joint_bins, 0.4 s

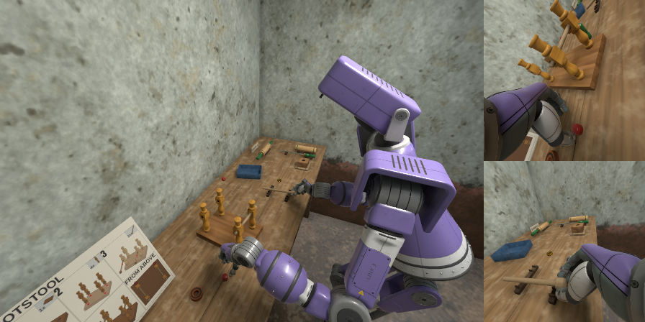R joints 3 13 -22 125 -48 -83 127, 385 -228 826, 69 1 -73, 2 -100 0, 17, tips 14 28 124, 24 60 126, 7 59 125, -10 40 59. L joints 26 34 1 103 44 -65 -42, 491 312 825, 20 23 -95, -75 67 0, 41, tips 16 -19 124, 24 -75 125, 6 -75 125, -10 -40 66. Torso joints 457. Base. Camera 191 734 1583, 41 -77 -50, -89 -45 -4

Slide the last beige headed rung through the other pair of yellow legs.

175 140 140 139 198 96 48 4 129 129 127 128 128 128 128 128 128 128 129 127 128 128 128 127 128 128 128 108 128 128 128 128 128 128 128 128 128 128 128 128 129 128 128 128
